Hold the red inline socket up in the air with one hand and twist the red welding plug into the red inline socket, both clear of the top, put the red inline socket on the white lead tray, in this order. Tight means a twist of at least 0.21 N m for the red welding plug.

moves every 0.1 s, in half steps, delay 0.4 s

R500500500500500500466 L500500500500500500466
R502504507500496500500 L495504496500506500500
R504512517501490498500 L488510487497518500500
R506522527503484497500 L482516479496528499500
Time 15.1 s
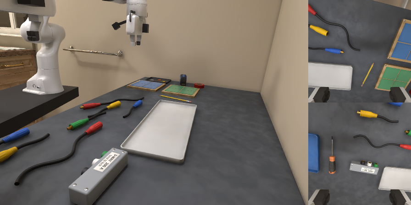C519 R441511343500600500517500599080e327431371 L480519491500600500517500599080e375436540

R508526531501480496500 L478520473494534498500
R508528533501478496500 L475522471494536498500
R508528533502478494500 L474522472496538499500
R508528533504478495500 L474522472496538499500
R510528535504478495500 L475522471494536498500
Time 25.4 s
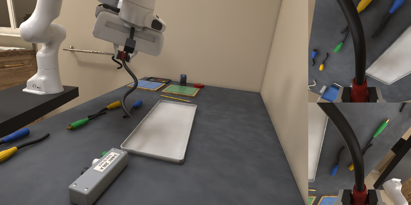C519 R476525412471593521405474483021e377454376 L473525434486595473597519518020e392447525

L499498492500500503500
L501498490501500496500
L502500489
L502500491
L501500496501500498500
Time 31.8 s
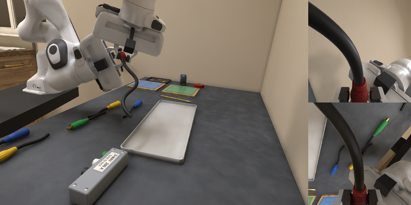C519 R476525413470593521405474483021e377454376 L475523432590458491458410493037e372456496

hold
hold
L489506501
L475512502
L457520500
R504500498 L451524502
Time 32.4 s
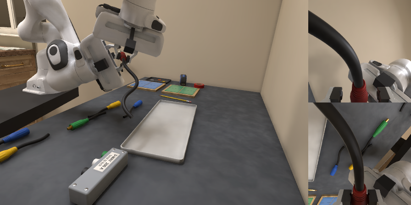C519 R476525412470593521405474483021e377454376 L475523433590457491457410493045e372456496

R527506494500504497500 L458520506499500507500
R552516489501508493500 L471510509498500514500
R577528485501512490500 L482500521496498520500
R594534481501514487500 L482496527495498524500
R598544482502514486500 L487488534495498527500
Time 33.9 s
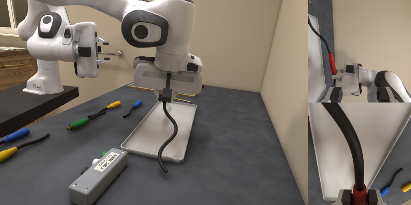C519 R511557406497597525400495507021e396483376 L459522449600500493500400500045e364437523

R500530500
R498516499
R500510500
hold
hold
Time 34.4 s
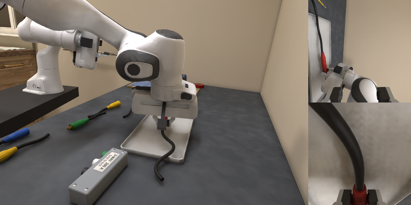C519 R511577405503597525401500512021e398489376 L458519455599515492515401503045e362433534

hold
R500500500500500500525
hold
hold
hold
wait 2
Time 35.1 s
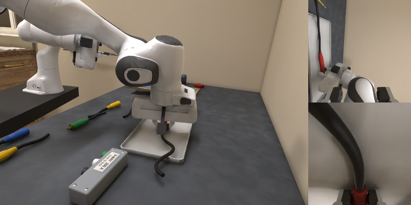C519 R511579405503597525401500512021e398489376 L458519455599515492515401503045e362433534

R498492499
R498474499e493482508
R500448494
R500426494
R499412489
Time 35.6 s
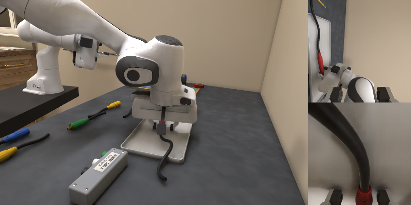C519 R511578405503597525401500512046e398489376 L458519455599515492515401503045e362433534

R499402489
R499410492
R499430492
R498460496
R498482499
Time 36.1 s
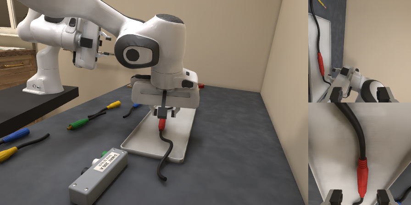C519 R511563404503597526401500512046e395481376 L458519455599515492515401503045e362433534

hold
hold
hold
hold
hold
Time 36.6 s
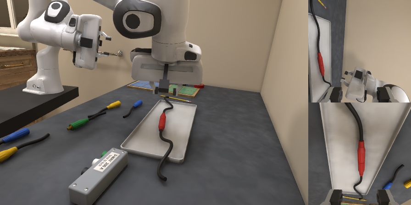C519 R510547402503597525401500512046e392474375 L458519455599515492515401503045e362433534

hold
hold
hold
hold
hold
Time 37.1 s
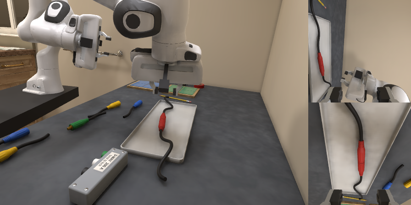C519 R510547402503597525401500512046e392474375 L458519455599515492515401503045e362433534

hold
hold
hold
hold
hold
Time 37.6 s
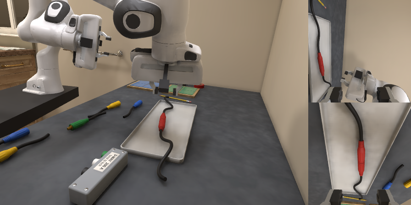C519 R510547402503597525401500512046e392474375 L458519455599515492515401503045e362433534

done
